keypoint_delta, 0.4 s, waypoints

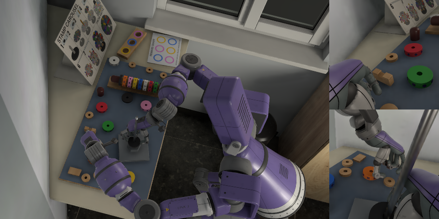R 41 1466 745, -5 94 -34, -99 0 14, 31, tips 16 15 108, 16 79 109, 6 44 68, -10 41 61. L -112 1506 752, 25 94 23, 67 0 -74, 27, tips 16 -18 107, 16 -75 108, 6 -44 74, -10 -40 66. Base. Camera 1539, 10 84 53, 99 -12 0

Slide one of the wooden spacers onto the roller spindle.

R500499501508500499492500501t499495508i499505509m500500503r500499503 L500500500503500497497500503t500500501i500501500m500500500r500500500 B500500500
